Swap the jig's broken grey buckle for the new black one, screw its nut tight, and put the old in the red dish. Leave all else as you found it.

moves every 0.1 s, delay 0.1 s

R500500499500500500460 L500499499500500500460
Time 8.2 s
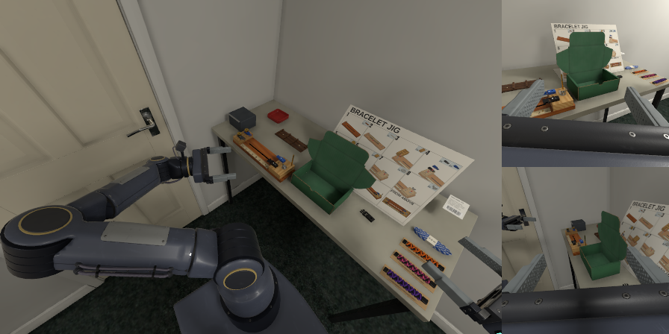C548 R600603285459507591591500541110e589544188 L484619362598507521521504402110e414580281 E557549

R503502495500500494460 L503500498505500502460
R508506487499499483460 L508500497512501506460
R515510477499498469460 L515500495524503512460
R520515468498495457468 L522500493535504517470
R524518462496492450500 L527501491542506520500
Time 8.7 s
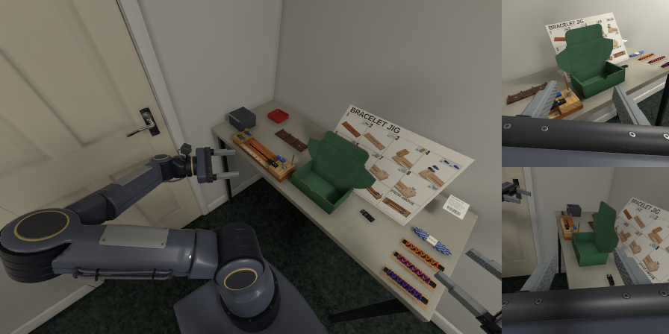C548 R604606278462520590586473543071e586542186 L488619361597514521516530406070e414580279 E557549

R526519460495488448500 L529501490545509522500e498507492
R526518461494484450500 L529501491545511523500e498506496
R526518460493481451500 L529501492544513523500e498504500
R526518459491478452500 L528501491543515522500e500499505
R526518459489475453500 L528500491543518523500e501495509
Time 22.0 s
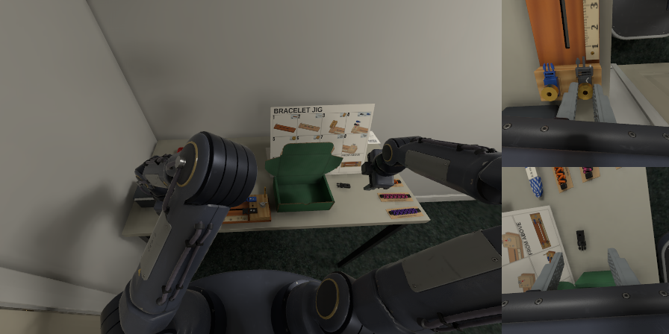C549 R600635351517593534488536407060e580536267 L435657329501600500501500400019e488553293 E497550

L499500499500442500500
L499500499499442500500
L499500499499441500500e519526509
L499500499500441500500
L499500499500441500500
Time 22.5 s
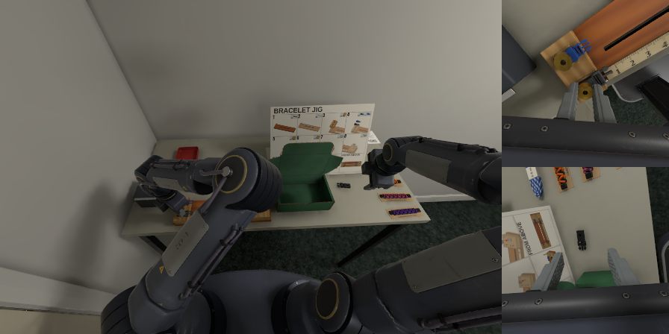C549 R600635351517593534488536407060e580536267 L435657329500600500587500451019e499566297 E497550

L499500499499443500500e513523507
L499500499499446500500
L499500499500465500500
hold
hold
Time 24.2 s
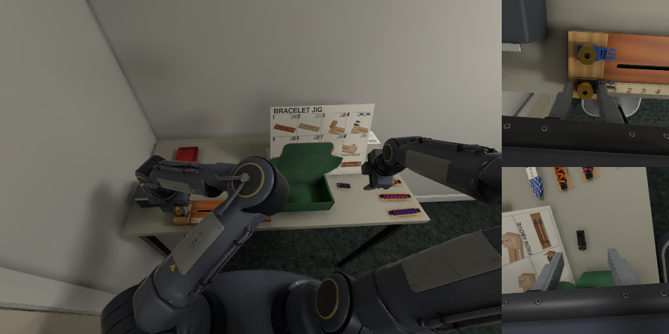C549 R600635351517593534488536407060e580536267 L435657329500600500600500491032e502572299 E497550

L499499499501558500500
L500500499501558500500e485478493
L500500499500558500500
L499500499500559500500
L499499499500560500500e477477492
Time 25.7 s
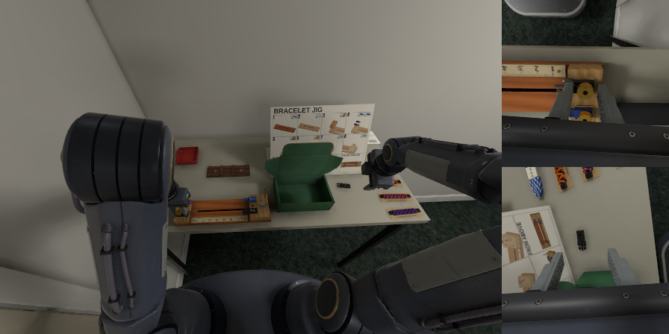C549 R600635351517593534488536407060e580536267 L435657329500600500401500513032e464539287 E497550

L499499499500557500500
L499499499500558500500e472495495
L499499499501559500500
L500500499500559500500
L500500499500559500500e477499497
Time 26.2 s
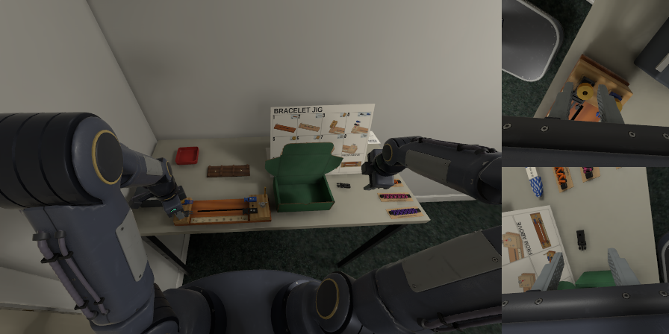C549 R600635351517593534488536407060e580536267 L435657329500600500462500592032e449536283 E497550

L500500500500558500500
L500499499500546500500
L499499499500523500500
hold
hold
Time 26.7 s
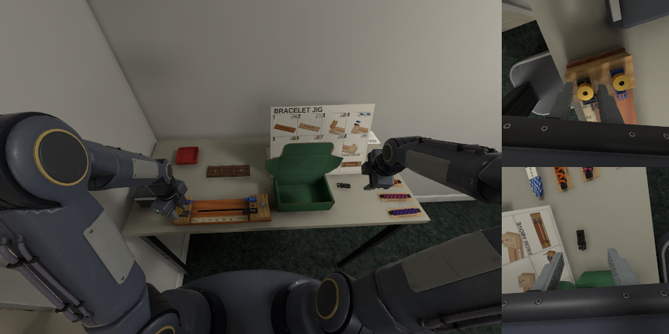C549 R600635351517593534488536407060e580536267 L435657329500600500533500594032e440536282 E497550

L500499499501500500468
hold
hold
hold
hold
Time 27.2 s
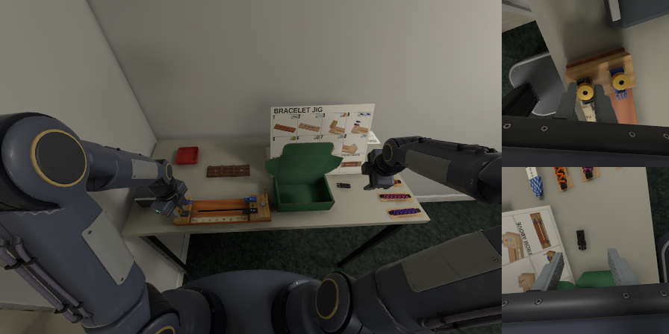C549 R600635351517593534488536407060e580536267 L435657329500600501534500594020e440536282 E497550

hold
L500500499500496499500
L500500499500476499500
L500500499500455500500e520501505
L500500499499443500500
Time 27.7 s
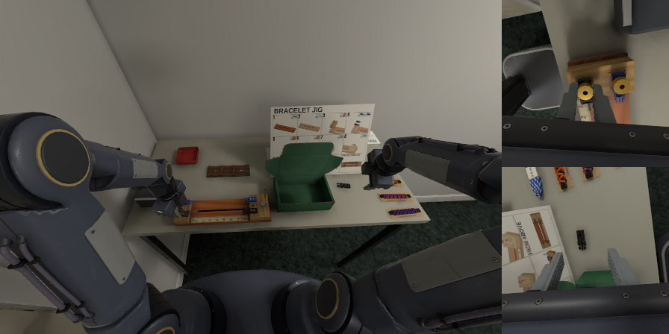C549 R600635351517593534488536407060e580536267 L436657329500600500512499599019e441536282 E497550

L500500499499441500500
L500500499500441500500e528503506
L500500499500442500500
L500500499500442500500e531506507
L499500499500443500500
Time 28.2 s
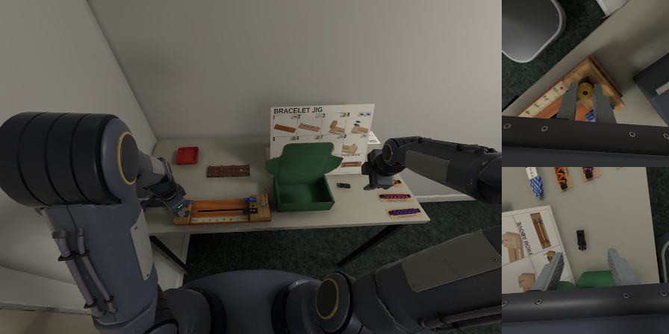C549 R600635351517593534488536407060e580536267 L435657329500600500419500559019e454537284 E497550

L499500499500443500500
L499500499500442500500e533512508
L499500499500441500500
L499500499500442500500
L499500499499442500500e532518510
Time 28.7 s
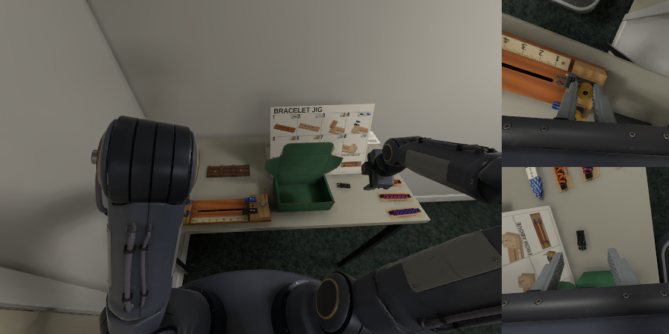C549 R600635351517593534488536407060e580536267 L435657329500600500409500459019e470541288 E497550

L499500499500442500500
L499500499500442500500e531521510
L499500499500441500500
L499500499500442500500
L499500499500441500500e526525510
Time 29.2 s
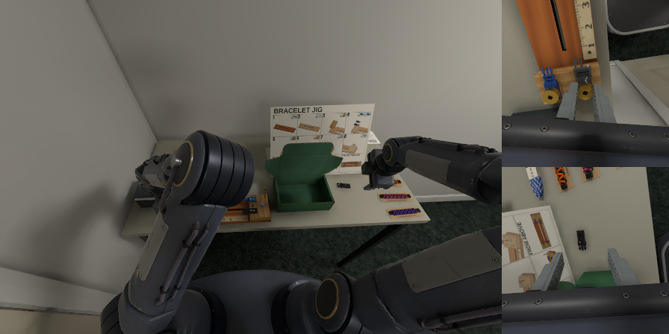C549 R600635351517593534488536407060e580536267 L435657329500600500491500400019e486551292 E497550

L499500499500441500500
L499500499500442500500
L499500499500442500500e519526508
L499500499500442500500
L499500499499442500500
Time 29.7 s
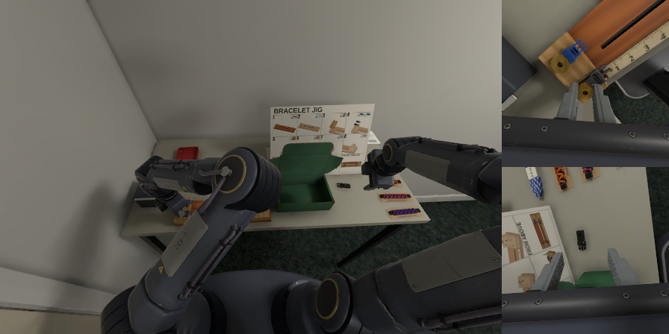C549 R600635351517593534488536407060e580536267 L435657329500600501582500443019e497563296 E497550

L499500499499442500500e514524508
L499500499500441500500
L499500499500445500500e511523507
L499500499500465500500
hold
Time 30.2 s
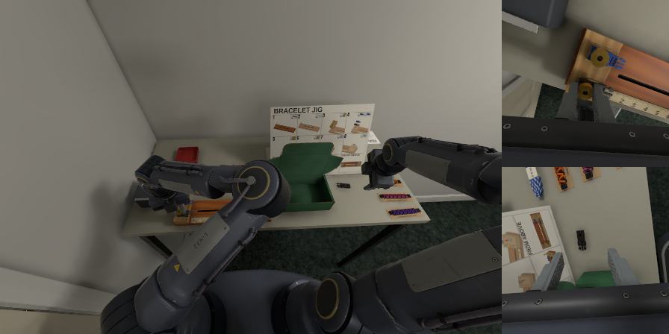C549 R600635351517593534488536407060e580536267 L435657329500600500592500539019e504575300 E497550

hold
hold
L499500499500500500500
L499500499500500500513
hold
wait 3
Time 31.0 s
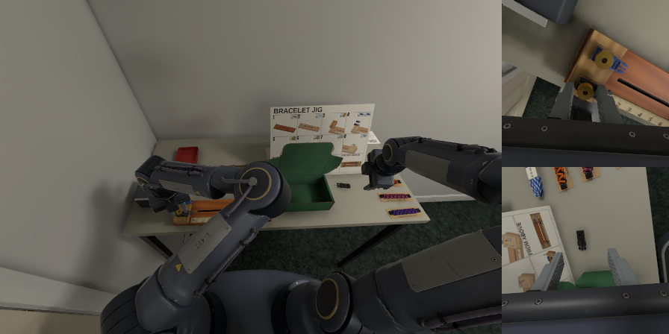C549 R600635351517593534488536407060e580536267 L435657329500600500590500543032e505577300 E497550

hold
L499499499500504500500
L499499499500523500500
L500500499500545500500e492484496
L500500499500556500500
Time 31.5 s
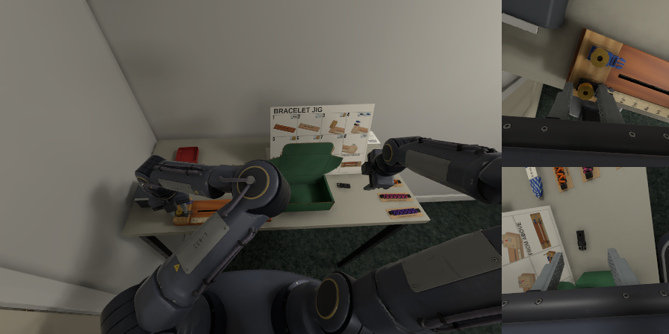C549 R600635351517593534488536407060e580536267 L435657329500600500598500522032e504575300 E497550

L499500499500557500500e488479494
L499499499500558500500
L499499499500559499500e485478494
L500499499500559499500
L499500499500558500500
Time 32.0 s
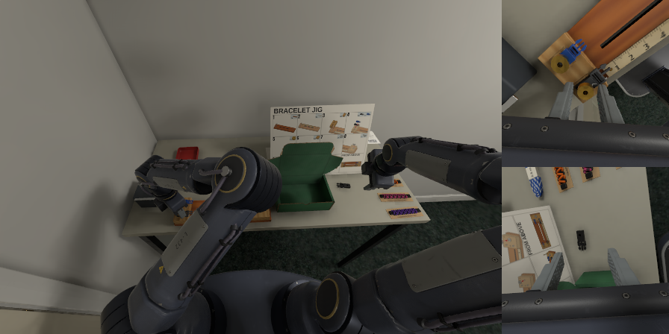C549 R600635351517593534488536407060e580536267 L435657329500600500568499426032e497564297 E497550

L500500499501558500500e480477492
L499500499501559500500
L499500499500559500500
L499499499500559500500e474479492
L499499499500557500500
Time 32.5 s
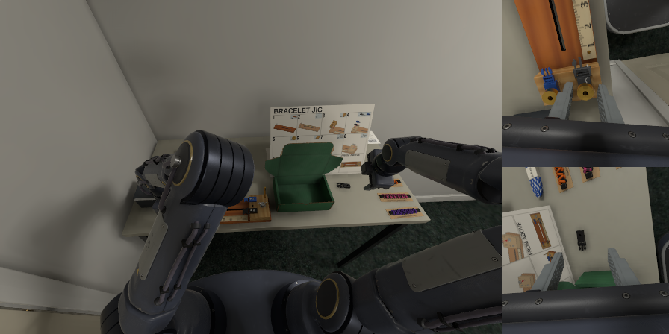C549 R600635351517593534488536407060e580536267 L435657329500600500468500405032e486551292 E497550

L499500499500558500500
L499500499500558500500e470483492
L500499499500557500500
L500499499500558500500
L499500499501558500500e470489493
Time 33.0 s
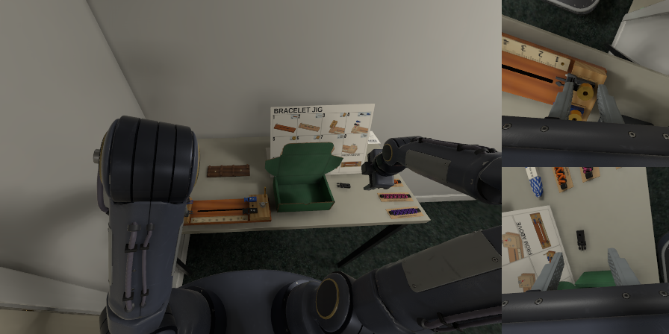C549 R600635351517593534488536407060e580536267 L436657329500600500402500480032e470542288 E497550

L499500499501558500500
L500500499500558500500
L500499499500558500500e472494495
L499499499500557500500
L499500499500558500500
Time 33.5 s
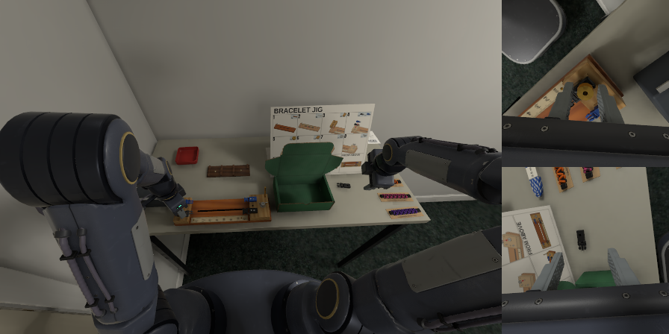C549 R600635351517593534488536407060e580536267 L436657329500600500435500576032e454537284 E497550

L499500499501557500500
L500499499501557500500e478499496
L500499499500555500500
L500500499500535500500
hold
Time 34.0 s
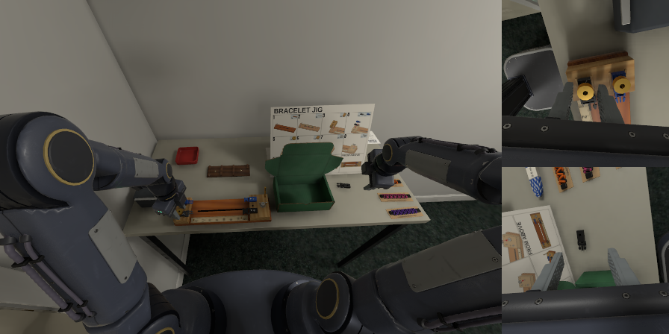C549 R600635351517593534488536407060e580536267 L436657329500600500529500596032e441536282 E497550

hold
L500499499
L500499499500500500468
hold
hold
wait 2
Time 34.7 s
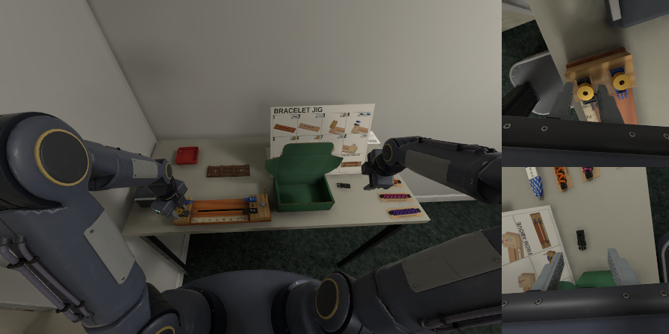C549 R600635351517593534488536407060e580536267 L436657329500600500534500594028e440536282 E497550

hold
L499500499500496500500
L499500499500476500500
L499500499500455500500e519500503
L499500499500444500500
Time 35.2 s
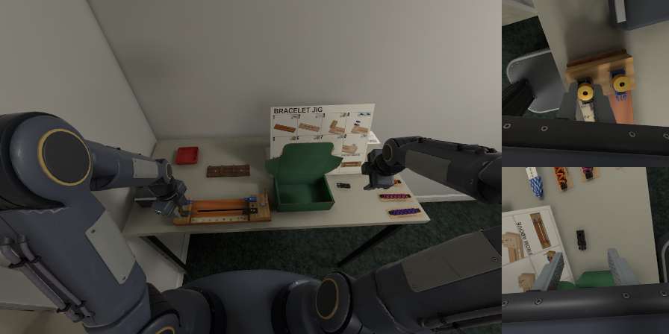C549 R600635351517593534488536407060e580536267 L436657329500600500521500598019e441536282 E497550

L499500499500441500500
L499500499500441500500e528503506
L499500499500442500500
L499500499499442500500
L499500499499442500500e532508507
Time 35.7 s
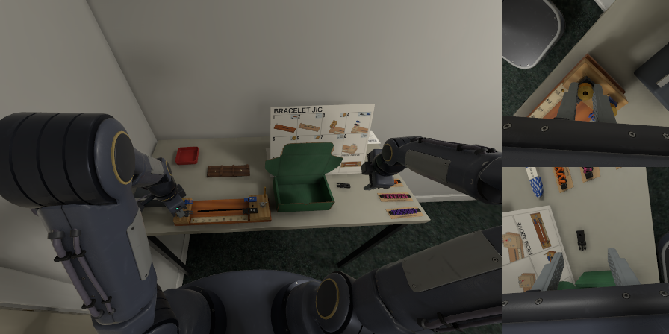C549 R600635351517593534488536407060e580536267 L435657329501600501426500567019e454537284 E497550

L499500499499442500500
L499500499500441500500
L499500499500443500500e533513509
L499500499500442500500
L499500499499441500500
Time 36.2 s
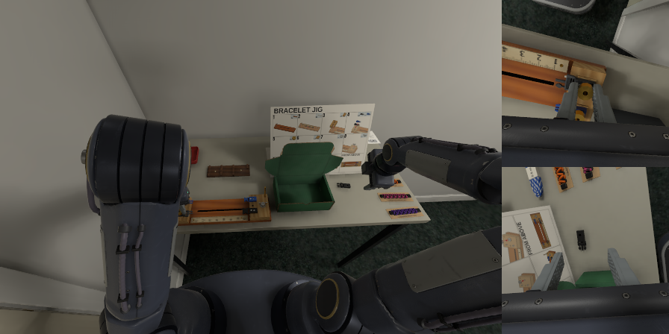C549 R600635351517593534488536407060e580536267 L435657329500600500405501470019e470542288 E497550

L499500499499442500500e532520510
L499499499500442500500
L499499499500441500500e530523510
L499500499500442500500
L499499499500442500500
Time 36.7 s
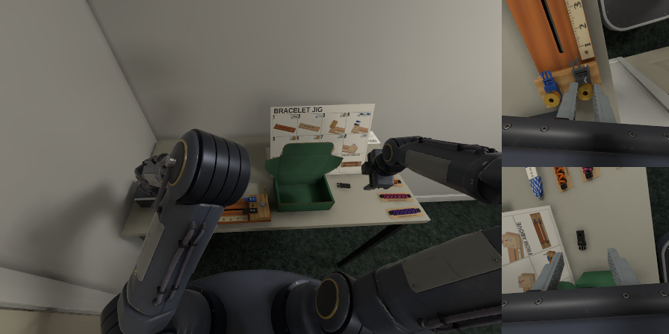C549 R600635351517593534488536407060e580536267 L435657329501600500480500402019e486552292 E497550

L499499499500442500500e524526508
L500499499499443500500
L500499499499442500500
L499500499500442500500e516524508
L499500499500442500500
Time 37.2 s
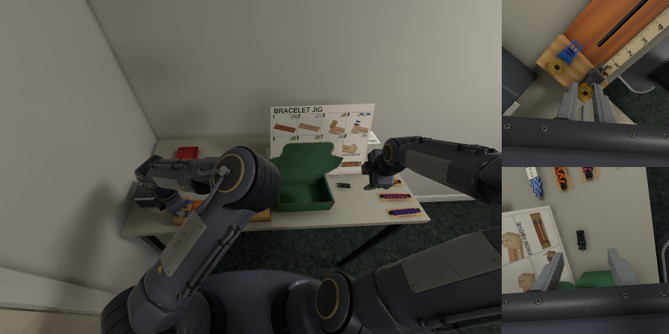C549 R600635351517593534488536407060e580536267 L435657329500600500576500435019e498564297 E497550

L499499499500441500500e513524508
L499499499500441500500
L499499499500445499500e509521507
L499499499500464499500
L499499499500486500500
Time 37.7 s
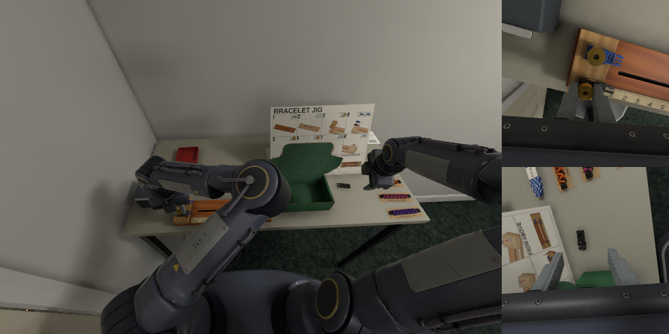C549 R600635351517593534488536407060e580536267 L435657329500600501595500532019e504576300 E497550

hold
hold
L499499499500500500513
hold
hold
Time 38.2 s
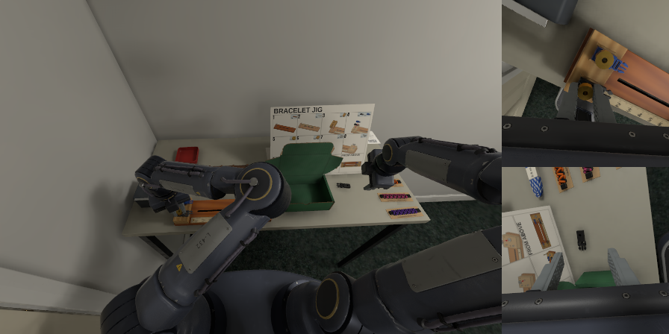C549 R600635351517593534488536407060e580536267 L435657329500600501590500543020e505577301 E497550

hold
L500500499500504500500
L500500499500524500500
L499500498500545500500
L499500498500556500500e489480495
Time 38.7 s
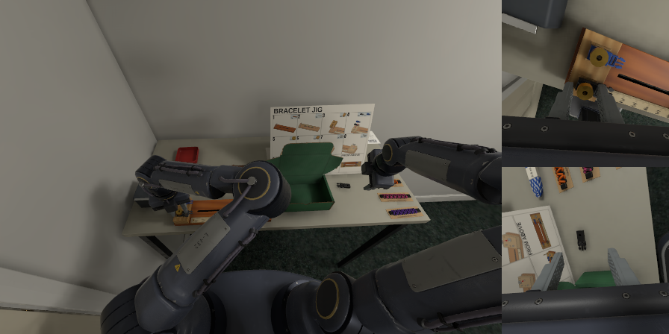C549 R600635351517593534488536407060e580536267 L435657329500600500597500522032e504576300 E497550

L499500499500559500500
L500500499500559500500e487479494
L499499499500558500500
L499499499500558500500e484478493
L499499499500558500500
